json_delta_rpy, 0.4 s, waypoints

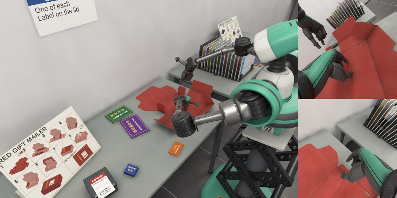R 627 -108 122, 24 31 -92, 36 -91 -22, 25, tips 15 19 125, 15 74 125, 7 44 74, -10 40 66, -22 39 60. L 492 8 22, 10 -22 -97, -34 91 -24, 13, tips 15 -28 124, 15 -68 126, 6 -43 74, -10 -40 66, -22 -39 59. Base. Camera -134 970 930, 58 -56 -59, -72 -69 -6

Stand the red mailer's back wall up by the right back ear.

{"right": {"position": {"x": 10.9, "y": 0.4, "z": -41.2}, "rotation": {"roll": 0.0, "pitch": -0.4, "yaw": -0.1}, "thumb": {"thumb_x": 0.1, "thumb_y": 0.0, "thumb_z": 0.0}, "index": {"index_x": -0.4, "index_y": -0.4, "index_z": -0.1}, "middle": {"middle_x": 0.0, "middle_y": 0.2, "middle_z": -0.3}, "ring": {"ring_x": 0.0, "ring_y": 0.2, "ring_z": 0.0}, "little": {"little_x": 0.2, "little_y": 0.1, "little_z": -0.7}}, "left": {"position": {"x": -5.6, "y": 2.0, "z": -19.8}, "rotation": {"roll": 0.0, "pitch": 0.9, "yaw": -0.1}, "grip": 0.39, "thumb": {"thumb_x": 5.8, "thumb_y": 24.6, "thumb_z": 2.1}, "index": {"index_x": -0.1, "index_y": 0.4, "index_z": 0.0}, "middle": {"middle_x": -0.1, "middle_y": -0.1, "middle_z": -0.3}, "little": {"little_x": 0.2, "little_y": 0.0, "little_z": 0.1}}, "base": {"forward": 0.0, "left": -0.1, "turn_left": 0.0}}
